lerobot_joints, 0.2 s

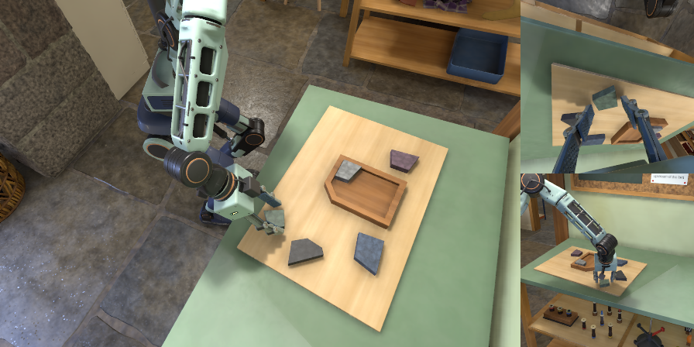R joints 48 41 -38 104 67 62 51, 287 -460 45, 51 6 -86, -11 99 0, 62. Torso joints 239. Base. Camera 323 -768 731, -10 53 -85, 100 6 -7
{"j1.pos": 48.1, "j2.pos": 41.3, "j3.pos": -37.6, "j4.pos": 104.3, "j5.pos": 67.4, "j6.pos": 62.1, "j7.pos": 50.5, "grip.pos": 45, "t1.pos": 238.8, "forward.pos": 0.0, "left.pos": 0.0, "turn_left.pos": 0.0}

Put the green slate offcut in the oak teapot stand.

{"j1.pos": 48.2, "j2.pos": 41.3, "j3.pos": -37.6, "j4.pos": 104.3, "j5.pos": 67.4, "j6.pos": 62.1, "j7.pos": 50.5, "grip.pos": 23, "t1.pos": 238.8, "forward.pos": -0.2, "left.pos": -0.1, "turn_left.pos": 0.0}
